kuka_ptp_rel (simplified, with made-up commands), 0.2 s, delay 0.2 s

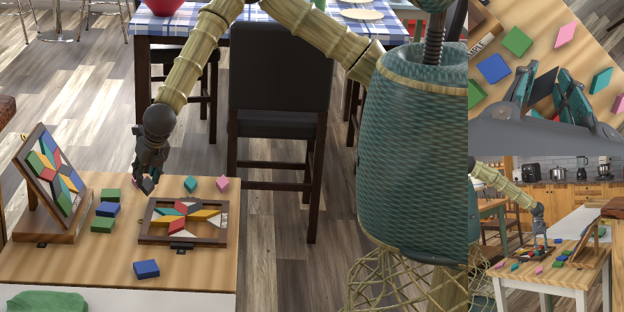R joints 123 14 40 103 97 65 134, 773 -96 90, 23 -37 -90, -85 -53 -1, 37. Torso joints 596. Camera 440 1729 1021, 4 -90 -42, -100 -6 3

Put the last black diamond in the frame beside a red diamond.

PTP_REL {A1 0.69, A2 -2.42, A3 1.46, A4 3.36, A5 -1.04, A6 -0.40, A7 2.92}
GRIP(26.9)
